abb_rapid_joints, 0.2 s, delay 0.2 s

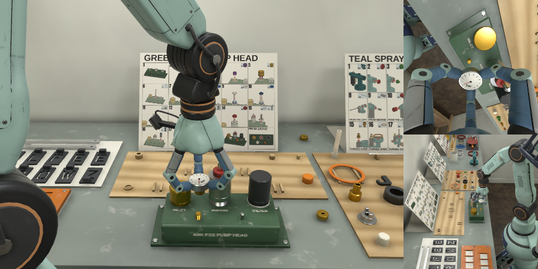R joints 43 3 133 9 38 6, 232 -224 124, 1 -1 -100, 56 -83 1, 36, tips 0 -26 132, 22 13 132, -23 13 132. Torso joints 280. Base. Camera -301 -240 501, 89 2 -45, 2 -100 0
MoveAbsJ [43.4,3.0,133.3,8.9,37.6,5.9], vmax, fine, tool0;
g_MoveTo 36.1;
Set_thumb [0.0,-26.0,132.4];
Set_index [22.2,13.4,132.4];
Set_middle [-22.6,13.4,131.8];
Set_torso [279.9];
Set_base [0.0,0.0,0.0];

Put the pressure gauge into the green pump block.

MoveAbsJ [43.2,5.2,134.3,9.4,34.8,3.8], vmax, fine, tool0;
g_MoveTo 21.4;
Set_thumb [0.0,-17.4,128.1];
Set_index [11.1,6.9,126.2];
Set_middle [-11.6,8.3,125.8];
